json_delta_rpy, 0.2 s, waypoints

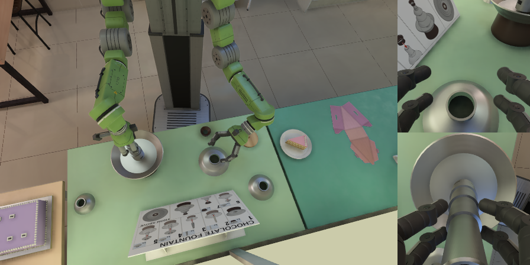R 526 -148 1009, 0 0 -100, -94 -33 0, 34, tips 19 -25 146, 18 25 146, -18 25 147, -18 -25 147. L 512 207 894, 48 -72 -50, -83 -55 0, 75, tips 19 46 147, 18 -45 147, -18 -46 147, -18 46 147. Base. Camera 829 100 1820, -40 2 -92, -1 100 3

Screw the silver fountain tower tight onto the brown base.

{"right": {"position": {"x": 0.1, "y": 0.2, "z": 0.4}, "rotation": {"roll": 0.0, "pitch": 0.1, "yaw": 29.0}, "grip": 0.23, "thumb": {"thumb_x": 0.0, "thumb_y": 4.0, "thumb_z": 0.0}, "index": {"index_x": 0.0, "index_y": -4.0, "index_z": 0.0}, "middle": {"middle_x": 0.0, "middle_y": -6.0, "middle_z": 0.0}, "ring": {"ring_x": 0.0, "ring_y": 5.0, "ring_z": 0.0}}, "left": {"position": {"x": -0.1, "y": 0.0, "z": 0.0}, "grip": 0.60, "thumb": {"thumb_x": 0.0, "thumb_y": 0.2, "thumb_z": 0.0}, "index": {"index_x": 0.0, "index_y": -0.3, "index_z": 0.0}, "middle": {"middle_x": 0.0, "middle_y": 0.2, "middle_z": -0.1}, "ring": {"ring_x": 0.0, "ring_y": 0.0, "ring_z": -0.1}}, "base": {"forward": -0.1, "left": -0.1, "turn_left": 0.0}}
